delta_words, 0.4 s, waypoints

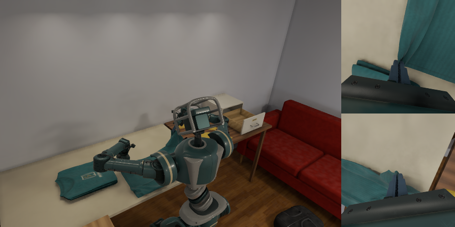R 72 1008 1638, -39 92 0, 39 16 91, 3. L -288 1099 1304, -12 98 19, 56 22 -80, 3. Base. Camera 1944, 2 46 89, 100 -5 0

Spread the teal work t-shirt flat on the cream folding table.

R left 25 down 28 away 37 tipaway 5 tipleft 3 close 3 L left 7 down 7 away 12 tipnear 2 tipright 1 close 1 B500500500
